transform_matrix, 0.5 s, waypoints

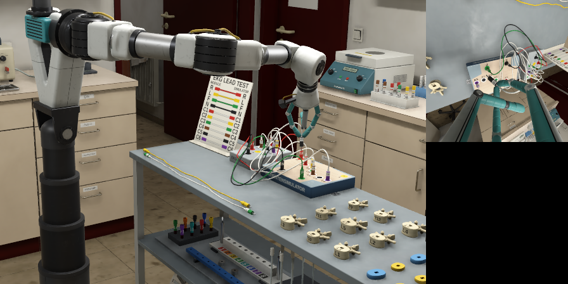R 625 -431 196, 33 37 -87, 57 65 50, 33, tips 0 53 154, 7 3 199, -7 3 199. Base. Camera -838 -1829 763, 60 75 -28, 79 -62 2
matrix: -0.748 0.573 0.335 0.625 0.664 0.651 0.369 -0.431 -0.006 0.498 -0.867 0.196; gripper: 0.033; thumb: 0.000 0.053 0.154; index: 0.007 0.003 0.199; middle: -0.007 0.003 0.199
base: 0.000 0.000 0.000

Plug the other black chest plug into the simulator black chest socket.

matrix: -0.643 0.439 0.627 0.705 0.766 0.364 0.530 -0.441 0.004 0.821 -0.570 0.171; gripper: 0.017; index: -0.004 0.002 0.196; middle: 0.004 0.001 0.196
